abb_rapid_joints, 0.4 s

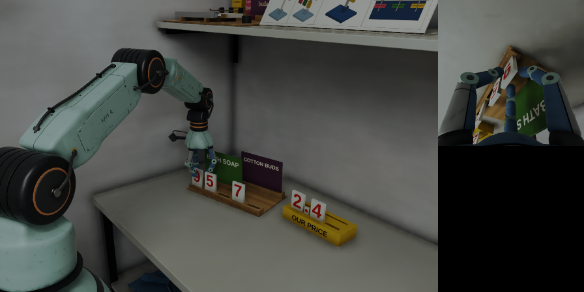R joints -11 57 57 -1 61 16, 647 124 921, 0 0 -100, 100 -9 0, 32, tips 0 -23 147, 21 12 147, -21 12 147. Torso joints 315. Base. Camera -326 -605 1451, 78 52 -34, 55 -83 0
MoveAbsJ [-10.6,57.3,57.0,-0.8,61.4,16.3], vmax, fine, tool0;
g_MoveTo 31.8;
Set_thumb [0.0,-23.2,146.7];
Set_index [20.8,11.9,147.1];
Set_middle [-21.3,12.0,146.8];
Set_torso [314.8];
Set_base [0.0,0.0,0.0];

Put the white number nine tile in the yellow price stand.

MoveAbsJ [-10.7,57.5,57.5,-0.8,60.5,16.4], vmax, fine, tool0;
g_MoveTo 15.6;
Set_thumb [0.0,-15.2,146.6];
Set_index [12.8,7.2,147.0];
Set_middle [-14.0,7.7,146.9];
Set_base [-0.2,0.0,0.0];
